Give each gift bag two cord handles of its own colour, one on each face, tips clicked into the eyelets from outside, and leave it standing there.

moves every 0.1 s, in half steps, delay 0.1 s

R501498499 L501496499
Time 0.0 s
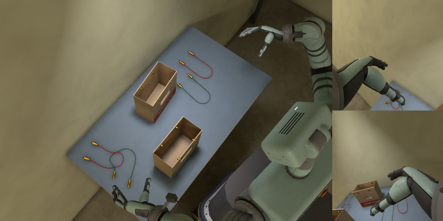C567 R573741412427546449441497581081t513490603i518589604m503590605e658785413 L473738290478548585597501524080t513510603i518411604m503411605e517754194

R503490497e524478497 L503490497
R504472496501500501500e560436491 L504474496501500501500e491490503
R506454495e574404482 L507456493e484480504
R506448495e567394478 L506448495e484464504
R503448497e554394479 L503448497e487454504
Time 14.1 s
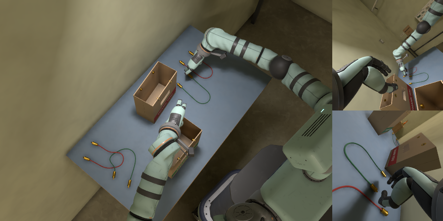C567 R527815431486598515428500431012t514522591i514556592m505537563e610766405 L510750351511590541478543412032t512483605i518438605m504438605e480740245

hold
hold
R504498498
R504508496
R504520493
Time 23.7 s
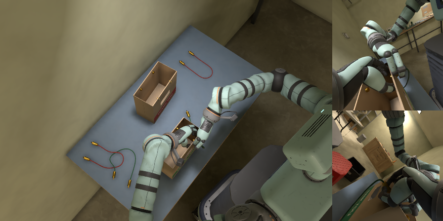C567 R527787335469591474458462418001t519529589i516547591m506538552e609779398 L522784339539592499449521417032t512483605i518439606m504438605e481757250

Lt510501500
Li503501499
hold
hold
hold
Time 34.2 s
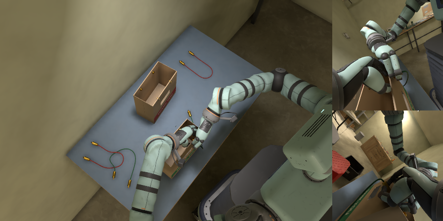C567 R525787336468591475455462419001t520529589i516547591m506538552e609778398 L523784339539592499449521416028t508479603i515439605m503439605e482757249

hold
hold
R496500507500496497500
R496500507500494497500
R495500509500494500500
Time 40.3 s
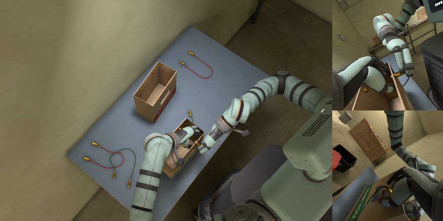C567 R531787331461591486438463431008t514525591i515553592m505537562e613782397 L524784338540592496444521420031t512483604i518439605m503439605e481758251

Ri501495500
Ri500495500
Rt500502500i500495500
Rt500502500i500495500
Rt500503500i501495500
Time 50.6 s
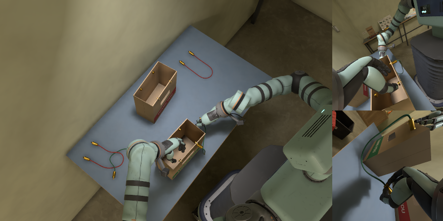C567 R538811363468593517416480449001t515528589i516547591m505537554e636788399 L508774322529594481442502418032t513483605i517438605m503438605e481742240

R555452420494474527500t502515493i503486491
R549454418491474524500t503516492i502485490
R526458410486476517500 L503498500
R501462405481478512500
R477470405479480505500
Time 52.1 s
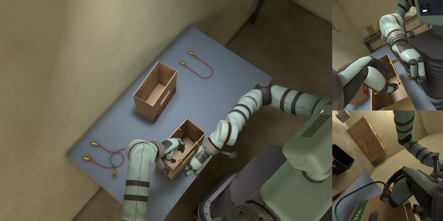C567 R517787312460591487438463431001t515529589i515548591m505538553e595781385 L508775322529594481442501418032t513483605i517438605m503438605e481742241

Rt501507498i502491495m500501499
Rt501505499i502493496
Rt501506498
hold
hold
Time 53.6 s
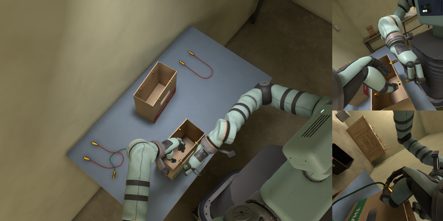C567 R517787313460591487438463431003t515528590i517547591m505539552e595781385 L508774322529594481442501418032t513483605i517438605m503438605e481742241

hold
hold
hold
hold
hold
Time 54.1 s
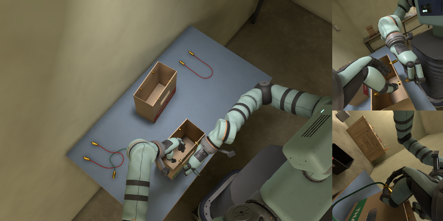C567 R517787313460591487438463431003t515528590i517547591m505539552e595781385 L508774322529594481442501418032t513483605i517438605m503438605e481742241

Rt502507497m500499501
hold
hold
R504496501497506497500 L504506498
R503496503496510496500 L506516497
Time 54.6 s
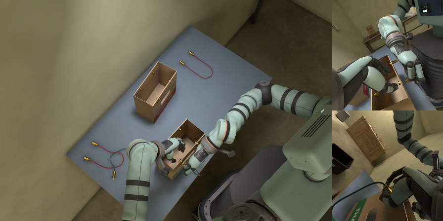C567 R517787313460591487436463433002t515528590i517547591m505538553e595781385 L509775322529594481442501418032t513483605i517438605m503438605e481742241

R502496504497512497500 L507526498
R502496504497512497500 L506532500
R500496503497508497500 L506530497
R501498501499504499500 L507522496
R501498501 L507512496
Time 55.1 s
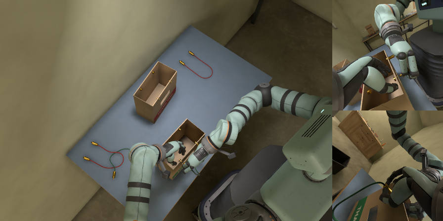C567 R517787314462592488430463439002t515528590i517547591m505538553e595782384 L510783322529594481442502418032t513483605i517438605m503438605e482746240

R500496503 L507504496
R500496503 L507500496
R499498501 L507498498
R497498503
R499496504 L504496498
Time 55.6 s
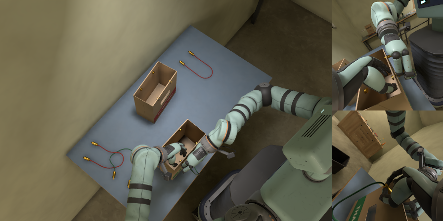C567 R516787315462592488430463439002t515528590i517547591m505538553e595782384 L510784321529594481442501418032t513483604i517438605m503438605e482746239

R499496504500496500500
R497498506500492500500t502508496i500492495 L506498497
R496498507500488500500t502510495i500490494 Li501501501
R496498510500488500500t502512494i501489493 L506498497
R496498510500488500500t501513493i501488492 L507500496t502501500
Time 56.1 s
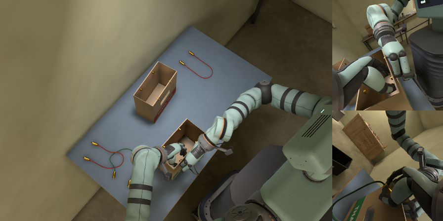C567 R515787315463592484436463433002t518528590i516547591m505538553e595779386 L510784321529594482443502418031t511482604i517437606m503438605e482746239

R496500510501488501500t501515492i501486490 L510500495500502500500
R495500512501490501500t500516492i503485490 Lt504503501
R495498512500490500500 L510502493i502503500
R498498511500484500500i503485490 Lt505504501
R499500513500482500500 Lt506505500i503504499
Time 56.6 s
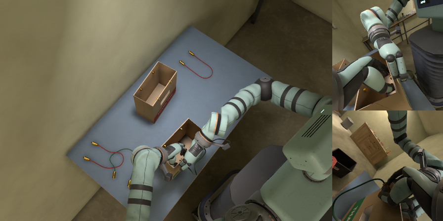C567 R514787316465592480444463426000t520530589i516548591m505538553e594776388 L511784321529594482443502418031t510481604i516436606m503438605e482746238

R496502510500494500500 Lt507505501
R493502507500510500500 L510502493i503505499
R493500504500516500500 Lt508506501
R494496503500516500500 L510502493t509506501
R496494507500502500500t497514492 Li502505499
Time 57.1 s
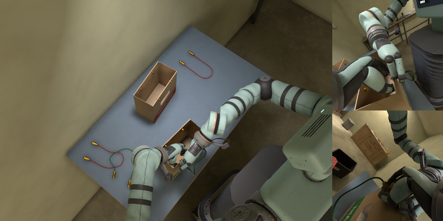C567 R514787316464591482440462429000t520530590i516548591m505538553e594777388 L511784320528594482442501418032t509482604i518438605m503438605e482746238

R498496511500488500500 L510500493t511505501
hold
R498502511500496497500 Lt511504501
L511500494t512504501
R497502509500500500500 Li502505500
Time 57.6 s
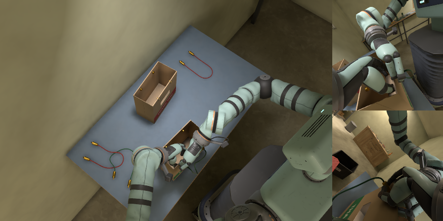C567 R514787316466592480445463425000t520530590i516548591m505538552e594774389 L511784320528594482442501418032t510483604i518438605m503438605e482746238

Lt513504500
hold
Lt513504500
Lt513504500
Lt514503500
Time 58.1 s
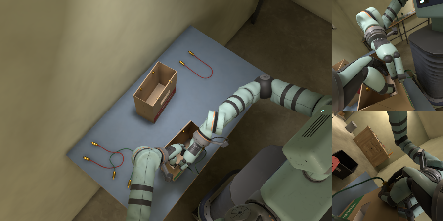C567 R514787316465592480445463425000t520530590i516548591m505538552e594775389 L511785320528594482442502418033t511484604i518439605m503438605e482746238

hold
Lt514503500
Lt514503500
Lt515502500i501503499
hold
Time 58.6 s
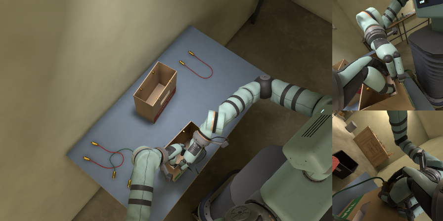C567 R514787316465592480445463425000t520530590i516548591m505538552e594775389 L511785320528594482442502418033t511484604i518439605m503438605e482746238

hold
Lt515502500
hold
Lt515502500
Li501504500
Rt498517489i504483488 Lt516502500
R496502510500498500500i504482488
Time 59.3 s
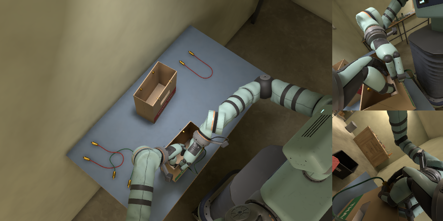C567 R514787316465591480445463425000t520530589i516548591m505538552e594775389 L511785320528594482442502419033t512484605i518439605m503438605e482746238

R495502512500496500500i504482487 L510500493
R495504512 L511500491t516501499
R493504513500498497500 L512500490
R494504516500496497500
R494504516499494499500 L514498491
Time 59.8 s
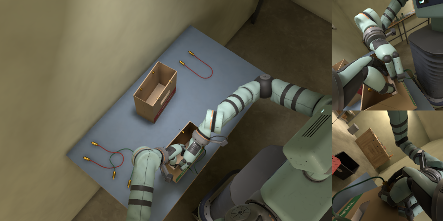C567 R514787316466592479448463423000t521531589i516548591m505538552e593774389 L511785320528594482442502418032t512483604i517438605m503438605e482746238

R495504514500494500500
Li503504500
R493504513500502497500
R493504513500506497500
R493504513499504499500 Lt515502500
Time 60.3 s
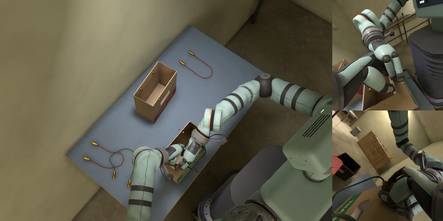C567 R514787317466591478450463422000t521531589i516548591m505538552e593774389 L511784320528594483443502418032t512483604i517438606m503438605e482746237

hold
Li504505499
hold
R496504510500506497500 L512500492
R499502507500516497500 L510498495499506499500t514502500
R500500506499524499500t498510495i502489494 L506498497499508499500
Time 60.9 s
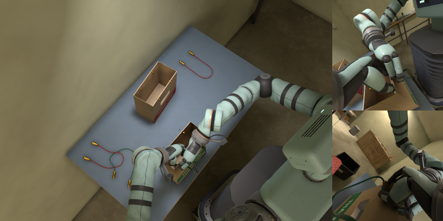C567 R514787317465591479447463424000t521531589i516548591m505538552e594774389 L511785320528594482442502418032t513483604i518438605m503438605e482746238

R503500503499526499500t500501500i500498500m501500500 L504496498499508499500
R503498503499522499500t501499500i500501500m500500499 L503496500499508499500t511502499
R503498503499516499500t501499500 L503496500t509502499
R503498500499510499500t500501499i500499499 L503496500500502500500t506502500i500502500
R503498500t499500499i500500499 Lt502501500i499500500
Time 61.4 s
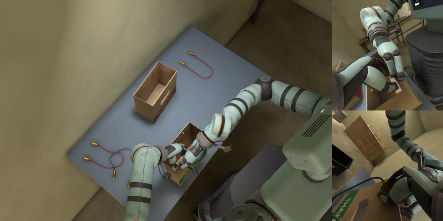C567 R514787317463592485434463435004t522528590i515550592m505538552e595777388 L511785320528594480437502422032t521485604i520442605m503438605e482747240

R503498500500502500500t498495500i499506499m500500502 Lt500500501i498497500
Rt495493500i499507499m500497504 Lt498500500i498496500
R503498500t493493501i499507500m500499506 Lt497499500
Rt495498501i499505500m500499509 Lt496499500
R507500496i499501501m500499507 Lt494498500
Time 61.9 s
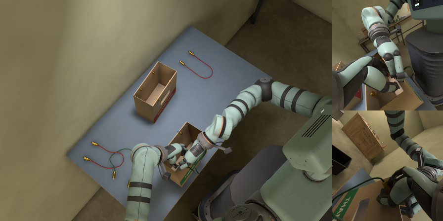C567 R514787317462592486433463436013t516521590i514557591m505536557e595778387 L511784320528594480437502422033t520485605i518439605m503438605e482747240

R515500487i500499500m500501508 Lt494499500
R523500481m500501503
R526502478t499500500i500498500m500501501
R522502482
Rm500500499
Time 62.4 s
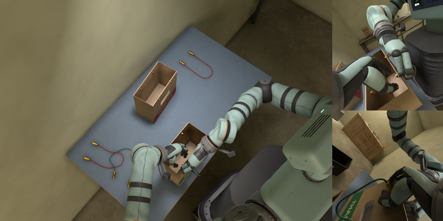C567 R518788313462592486433463436012t515522590i514557591m505537564e596780386 L511785320528594480437502422032t513483605i518439605m503438605e482747240

R506498497m500500499
Rm500500499
Rm500500499
hold
hold
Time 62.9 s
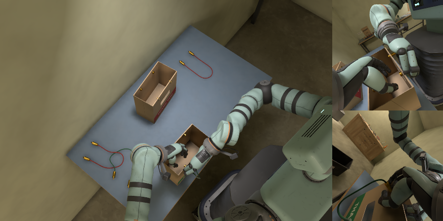C567 R519788312463592486433463436012t514522590i514556592m505537563e596780386 L511785320528594480437502422032t513483605i518439605m503438605e482747240

hold
hold
hold
hold
hold
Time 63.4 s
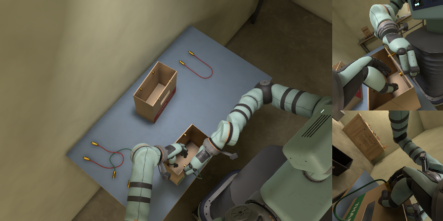C567 R519788312463592486433463436012t514522590i514556592m505537562e596780386 L511785320528594480437502422032t513483605i518439605m503438605e482747240

hold
hold
hold
Rm500499500
hold
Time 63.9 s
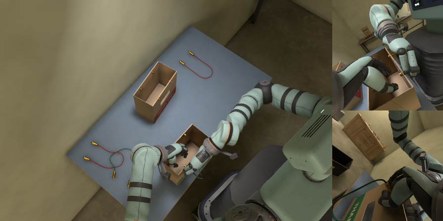C567 R519788312463592486433463436012t514522590i514556592m505537562e596780386 L511785320528594480437502422032t513483605i518439605m503438605e482747240

hold
Rm500500499
hold
hold
R504488498 L501488501
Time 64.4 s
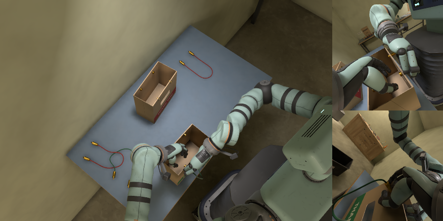C567 R519788312463592486433463436012t514522590i514556592m505536562e596780386 L511785320528594480437502422032t513483605i518439605m503438605e482747240

R506478497 L500478503
R508466494m500500501 L500466503
R511454491 L499456504
R514432491 L497454503
R514416491 L499460501
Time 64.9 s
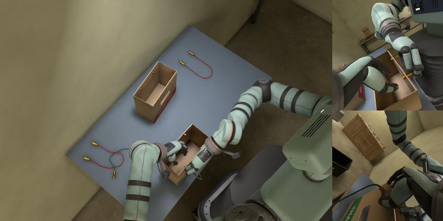C567 R521779311463592486433463436011t514522590i514556592m505536562e591774387 L510777321528594480437502422032t513483605i518439605m503438605e481743241

R508428494 L501474501
R506450497
R503474500
R503490500
hold
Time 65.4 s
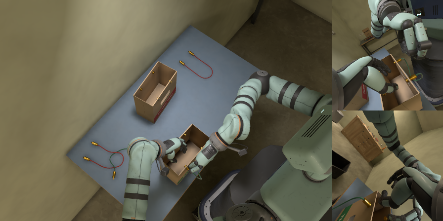C567 R522766310463592486433463436011t514522590i514556592m505536563e587765388 L509773322528594480437502422032t513483605i518439605m503438605e481741242

hold
B501500501
B509500510
B523501526
B536503541
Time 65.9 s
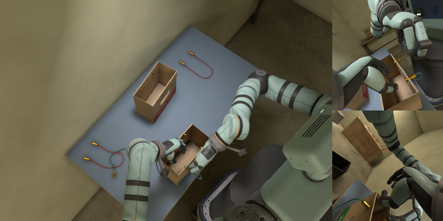C567 R518765308463591484437462432011t514522590i514556592m505536563e580765391 L505772320528594482441502419032t513483605i518439605m503438605e479742241

B542503547
B540503545
B530502534
B515501517
hold
